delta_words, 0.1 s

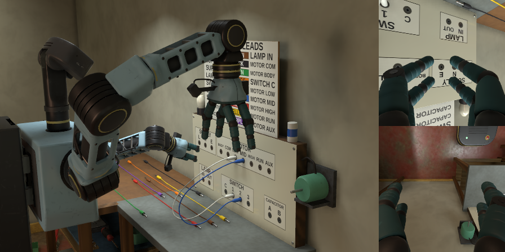R 75 248 1048, 0 100 0, -47 0 88, 112, tips 19 -66 131, 19 66 131, -19 66 131, -19 -66 131. L -8 471 1757, 53 46 71, -80 0 60, 22, tips 19 19 131, 19 -19 131, -19 -19 131, -19 19 131. Base. Camera 691, -1 20 98, 100 3 0

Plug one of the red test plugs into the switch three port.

Ri500500500m500500500 L left 47 down 24 away 65 tipnear 2 ccw 13 tipleft 1 open 1t500500500m500500500r500500500 B500500500
